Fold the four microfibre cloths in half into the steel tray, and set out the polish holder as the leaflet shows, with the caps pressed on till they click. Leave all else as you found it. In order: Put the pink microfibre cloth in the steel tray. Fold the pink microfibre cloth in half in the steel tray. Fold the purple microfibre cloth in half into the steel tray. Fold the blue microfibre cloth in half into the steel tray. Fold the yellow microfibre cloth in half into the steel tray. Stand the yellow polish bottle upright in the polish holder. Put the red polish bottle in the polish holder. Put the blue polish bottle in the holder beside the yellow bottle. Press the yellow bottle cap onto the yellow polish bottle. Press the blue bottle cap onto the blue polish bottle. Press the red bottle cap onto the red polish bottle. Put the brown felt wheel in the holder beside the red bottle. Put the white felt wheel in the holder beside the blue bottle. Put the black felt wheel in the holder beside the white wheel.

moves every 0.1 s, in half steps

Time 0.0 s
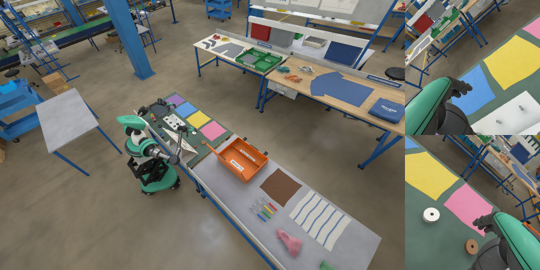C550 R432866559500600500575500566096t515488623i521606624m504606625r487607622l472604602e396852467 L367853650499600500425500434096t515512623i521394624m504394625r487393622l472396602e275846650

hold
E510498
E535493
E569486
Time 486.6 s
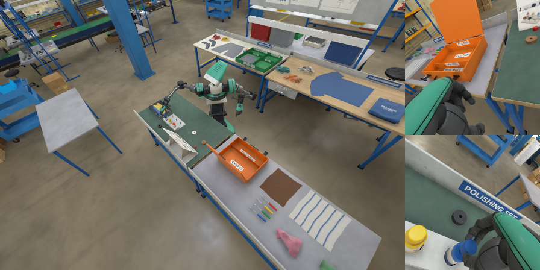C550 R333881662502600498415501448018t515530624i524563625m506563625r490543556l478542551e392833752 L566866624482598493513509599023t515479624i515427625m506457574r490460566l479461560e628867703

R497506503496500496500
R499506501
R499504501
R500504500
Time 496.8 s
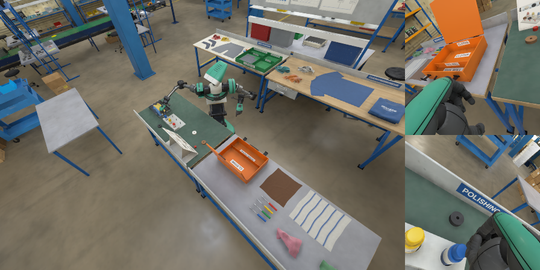C550 R333877662500600500415500447000t525546583i516553626m506544580r490540570l477539562e392831752 L566866624482598493513509599023t515479624i515427625m506457574r490460566l479461560e628867703

Rt498498498m500500495r500500496l501500497
R501502501t499499498i501496499m500500496
R506506503t499499498e503508506
R507510504
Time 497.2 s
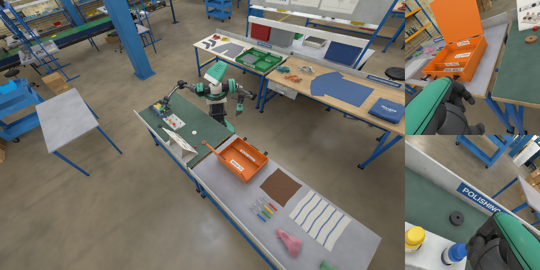C550 R333877663500600500415500447000t522544581i517548625m506544575r490540567l478539560e392832752 L566866624482598493513509599023t515479624i515427625m506457574r490460566l479461560e628867703

R506510503
R503510503
R501508501
R501506501
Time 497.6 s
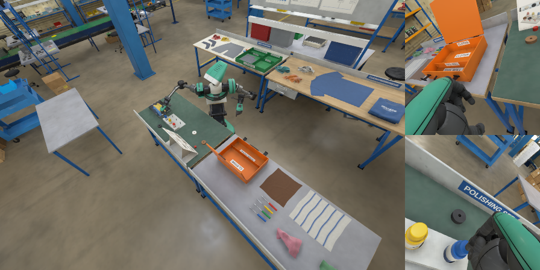C550 R334880663500600500415500447000t521544580i517548625m506544574r490540567l478539560e393833753 L566866624482598493513509599023t515479624i515427625m506457574r490460566l479461560e628867703

R500504500
R500504500
R500504500
R500504500
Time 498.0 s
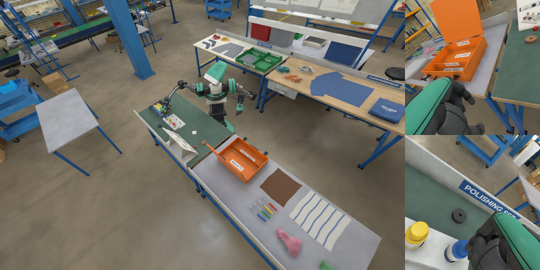C550 R334881663500600500415500447000t521544580i517548625m506544574r490540567l478539560e393833753 L566866624482598493513509599023t515479624i515427625m506457574r490460566l479461560e628867703

R500504500
R500504500
R500504500
R500504500
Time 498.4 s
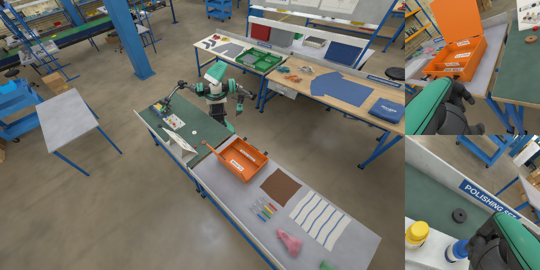C550 R334881663500600500415500447000t521544580i518548625m506544574r490540567l478539560e393833753 L566866624482598493513509599023t515479624i515427625m506457574r490460566l479461560e628867703

R500506500
R500508500
R501510501i499501500
R501512501
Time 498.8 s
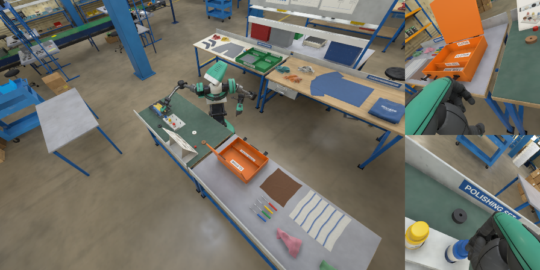C550 R334881663500600500415499447000t521544580i518547624m506544574r490540567l478539560e393833753 L566866624481598493513509599023t515479624i515427625m506457574r490460566l479461560e628867703

hold
R499514501
R499516501i499503501
R500518503
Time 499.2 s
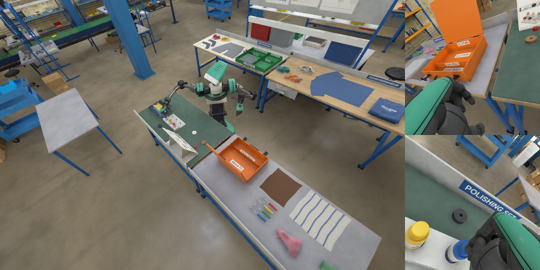C550 R334882663499600499415499447000t521544580i518545623m506544574r490540567l478539560e393833753 L566866624481598493513509599023t515479624i515427625m506457574r490460566l479461560e628867703

R500518503
R500520503
R499522501i499504501
R499524501
hold
R500524503t500501500i498509503
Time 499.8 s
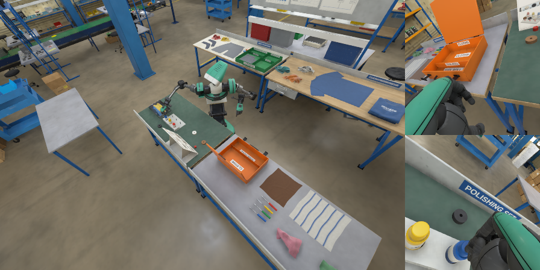C550 R334882663499600499415498447000t521543581i518544623m506544574r490540567l478539560e393833753 L566866624481598493513509599023t515479624i515427625m506457574r490460566l479461560e628867703

hold
hold
hold
Ri498508502
R497526503i498509502
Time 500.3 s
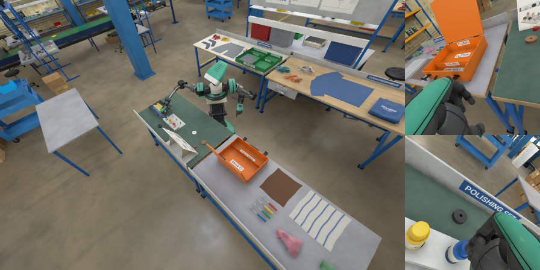C550 R334882663499600499415498447000t521544580i518545624m506544574r490540567l478539560e393833753 L566866624481598493513509599023t515479624i515427625m506457574r490460566l479461560e628867703

R494526503
hold
R492524503i498509503
R492524503i497512503
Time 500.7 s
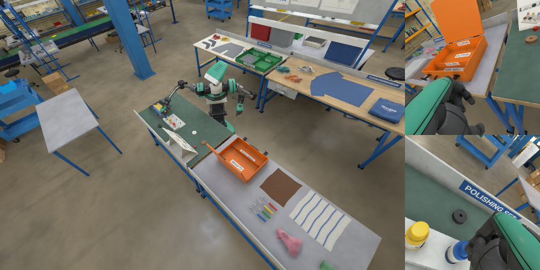C550 R334882663499600499415499447000t521544580i518544623m506544574r490540567l478539560e392833753 L566866624481598493513509599023t515479624i515427625m506457574r490460566l479461560e628867703

R492524503i498510503
R490524505i498511503
R490524505
Ri497514504
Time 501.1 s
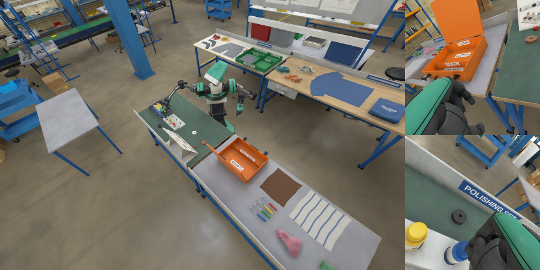C550 R333882663499600499415499447000t521543580i518543623m506544574r490540567l478539560e392833752 L566866624481598493513509599023t515479624i515427625m506457574r490460566l479461560e628867703

Ri497515504
Ri497516504
Ri497514504
hold
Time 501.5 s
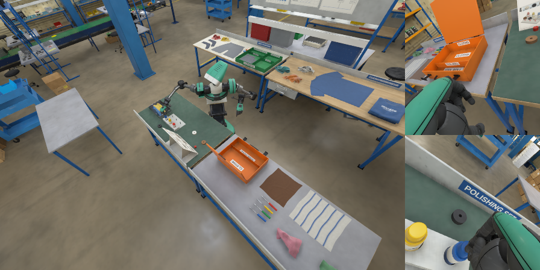C550 R333882663499600499415499447000t521544580i518544623m506544574r490540567l478539560e392833752 L566866624481598493513509599023t515479624i515427625m506457574r490460566l479461560e628867703

Ri497514504
Ri497516504
Ri497518504
R493526504i496519505
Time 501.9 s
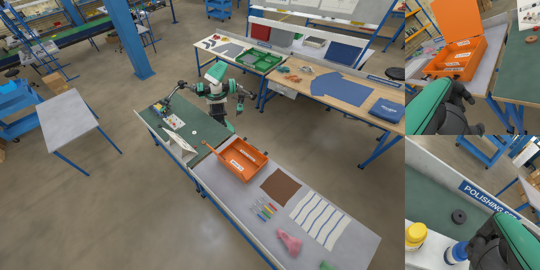C550 R333882663499600499415499447000t521544580i518544623m506544574r490540567l478539560e392833752 L566866624481598493513509599023t515479624i515427625m506457574r490460566l479461560e628867703

R493528504i497517504
R493530504i497518504
Ri496520505
R495530506i495524506
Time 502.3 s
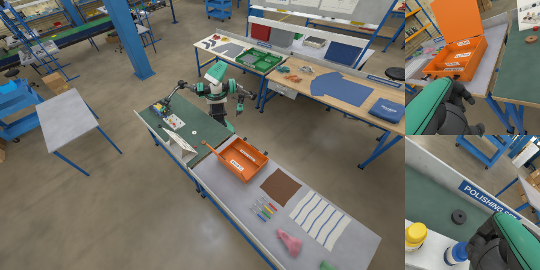C550 R333882662499600498415499447000t521544580i518544622m506544574r490540567l478539560e392833752 L566866624481598493513509599023t515479624i515427625m506457574r490460566l479461560e628867703

R495532506i496521506
R493534504i495524506
R493536504i496520506
Ri495525506
R493538504i495524506
R493540504
R493542504
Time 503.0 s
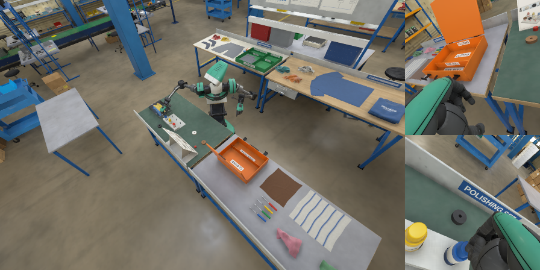C550 R333882663499600498415498447000t521544580i518545623m506544574r490540567l478539560e392833752 L567866624481598493513509599023t515479624i515427625m506457574r490460566l479461560e628867703

R491508497501500499500
Ri495525506
R491512497500500500500i496522503
Ri499506501
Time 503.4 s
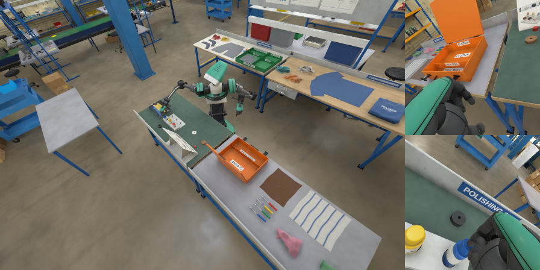C550 R332881662499600497415498447000t521544580i515560628m506544574r490540567l478539560e392833752 L566866624481598493513509599023t515479624i515427625m506457574r490460566l479461560e628867703

Ri499504500
Ri499501500
Ri499500500
R503510503i500499499
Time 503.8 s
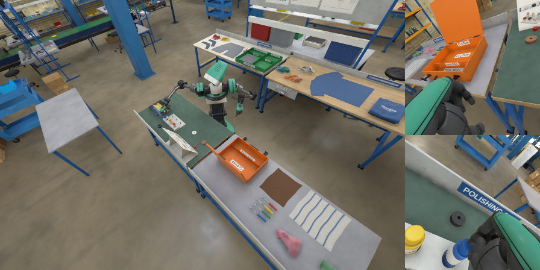C550 R332881662499600497415497447000t521544580i515561628m506544574r490540567l478539560e392833752 L566866624481598493513509599023t515479624i515427625m506457574r490460566l479461560e628867703

R506508505i500497499
R504508507i501494499
R503504506i500496499
R502500504i500497499
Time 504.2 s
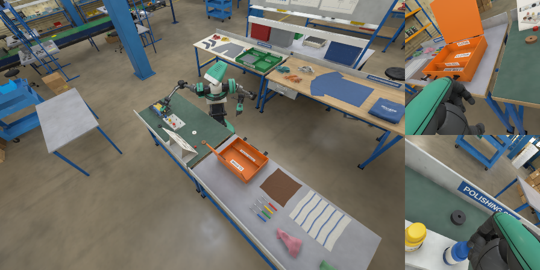C550 R333881663499600497415498447000t521544580i516555626m506544574r490540567l478539560e393832753 L566866624481598493513509599023t515479624i515427625m506457574r490460566l479461560e628867703

R501496501i500496499
R501486499
R500478497i501495499
R498476496
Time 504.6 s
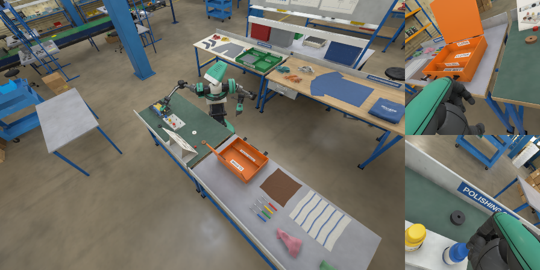C550 R333879663499600498415498447000t521544580i517551625m506544574r490540567l478539560e393832753 L566866624482598493513509599023t515479624i515427625m506457574r490460566l479461560e628867703

R498480496
R500486497
Ri500499500
R500500500
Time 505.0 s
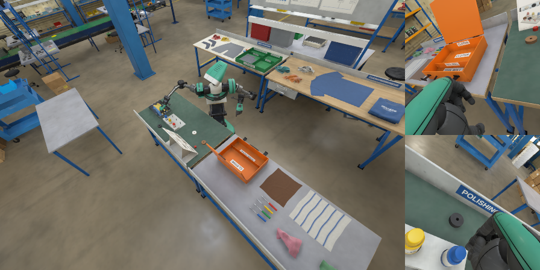C550 R333876662499600498415498447000t521544580i517548625m506544574r490540567l478539560e393831753 L566866624482598493513509599023t515479624i515427625m506457574r490460566l479461560e628867703

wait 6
Rt500500502i500503501m500500501
Rt499498517i499517504m499501511
Rt497481538i500535504m499512532
Rt495458540i504545500m499541546
